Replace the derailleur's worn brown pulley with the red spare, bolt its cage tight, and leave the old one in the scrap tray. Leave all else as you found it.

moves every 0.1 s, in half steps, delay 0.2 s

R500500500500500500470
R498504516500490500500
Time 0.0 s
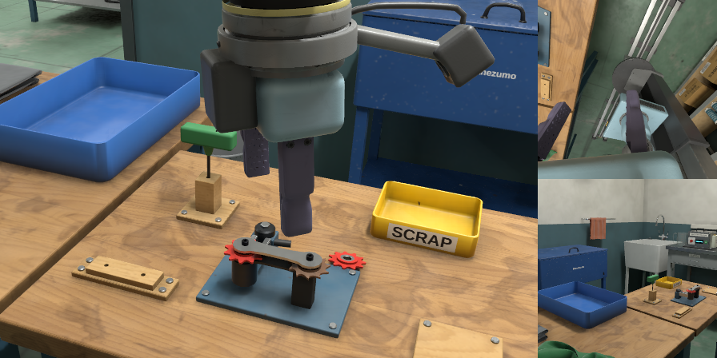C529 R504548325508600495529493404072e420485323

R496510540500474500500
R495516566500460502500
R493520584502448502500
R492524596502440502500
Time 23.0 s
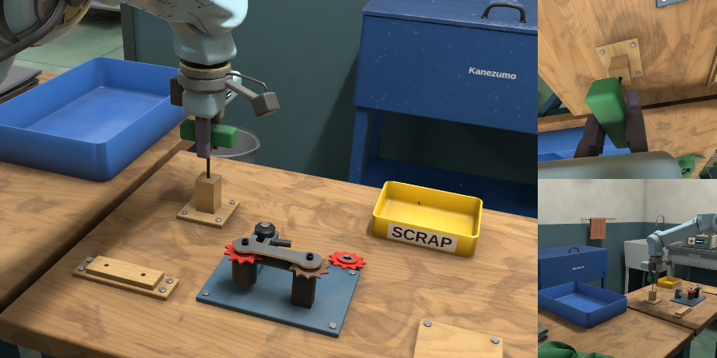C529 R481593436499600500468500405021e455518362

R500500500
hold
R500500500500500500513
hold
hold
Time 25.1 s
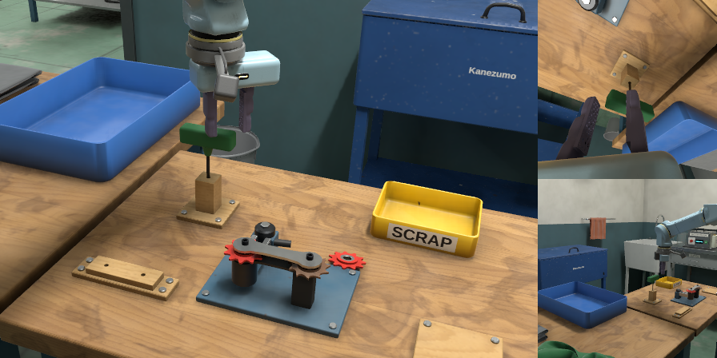C529 R486581427500600500405500468034e449510357

R525512471498612500500
R527512471498612500483
R530510469500612500500
R528510467500610500500e496498500
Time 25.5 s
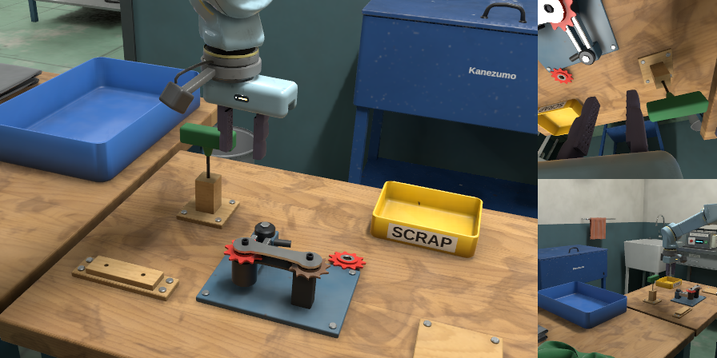C529 R491584421500600500414500551034e446508357

R530512467498610500500e498500502
R530512465498612500500
R530512465500612500500
R530512463500610500500
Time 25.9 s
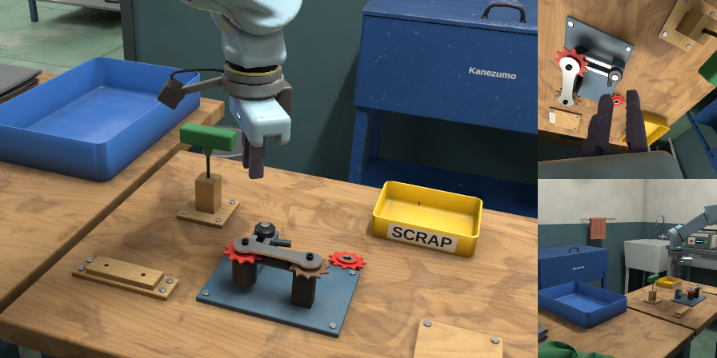C529 R498586413501600500482500598017e445508357

R530512461500610502500
R528512461500610500500
R529510459500610500500
R527510459500610500500
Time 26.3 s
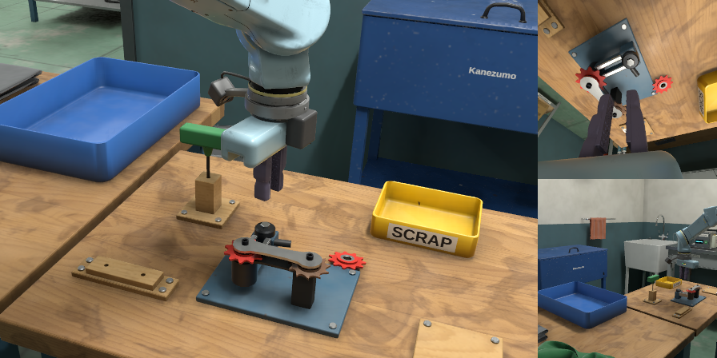C529 R505589405500600500562500578017e443508359

R527512457500612500500
R525512458500610500500
R523512458500612500500
R521510458500610500500
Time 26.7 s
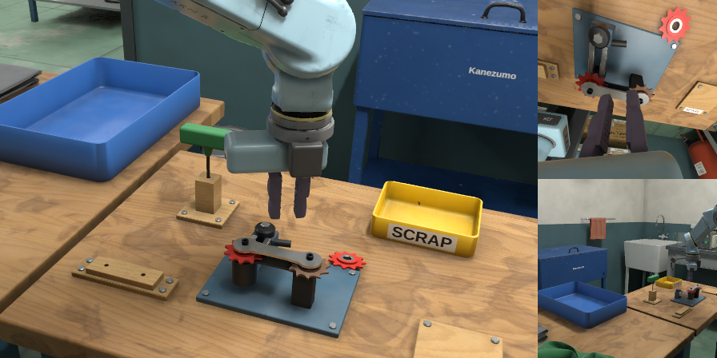C529 R510591396500600500600500504017e442510362

R518510464500596500500
R513508471500574500500
R508504483500544500500
hold
